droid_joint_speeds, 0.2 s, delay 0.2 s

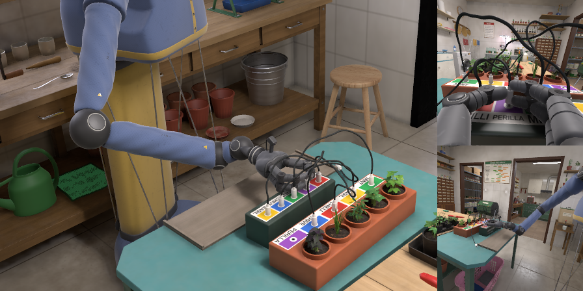R joints 28 50 -74 102 66 -37 127, 835 -400 895, 97 -25 -6, -25 -97 1, 3, tips 0 -15 159, 15 8 162, -15 13 161. Torso joints 795. Base. Camera 1501 -1843 1878, -49 73 -47, 85 52 -7

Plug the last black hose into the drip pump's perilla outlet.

[-0.03, -0.02, 0.00, -0.05, 0.00, 0.04, 0.02, 1.00, 0.000, 0.000, 0.000, 0.000, 0.000, 0.000, 0.000, 0.000, 0.000, 0.000, 0.000, 0.000, 0.00]
